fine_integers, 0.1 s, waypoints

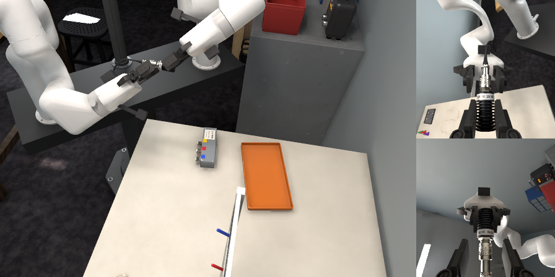R 381 -60 266, 12 87 47, -56 45 -70, 45. L 407 8 291, -12 -84 -52, -58 49 -65, 24. Camera 1081 -305 856, -53 35 -77, 51 86 4
38119,-5953,26636,-10067,4279,4694,4523,40736,752,29090,6685,-23450,12444,2374

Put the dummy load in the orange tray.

38461,-7378,26172,-10069,4286,4690,4524,40693,741,29151,6805,-23463,12276,24
